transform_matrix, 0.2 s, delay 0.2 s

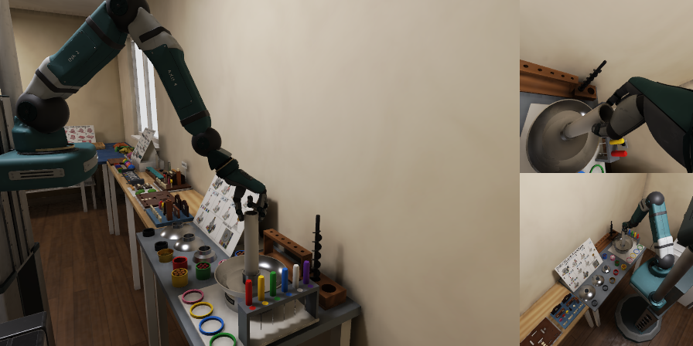R 564 -193 261, 0 1 -100, 92 -39 0, 22, tips 15 20 124, 15 70 125, 7 44 63. Base. Camera 325 -962 564, 31 92 -22, 95 -32 0
matrix: 0.394 0.919 0.004 0.564 0.919 -0.394 0.007 -0.193 0.008 0.001 -1.000 0.261; gripper: 0.022; thumb: 0.015 0.020 0.124; index: 0.015 0.070 0.125; middle: 0.007 0.044 0.063
base: 0.000 0.000 0.000

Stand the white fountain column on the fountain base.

matrix: 0.393 0.919 0.003 0.564 0.919 -0.393 0.009 -0.193 0.009 0.000 -1.000 0.266; gripper: 0.038; thumb: 0.016 0.010 0.124; index: 0.016 0.083 0.125; middle: 0.007 0.044 0.068
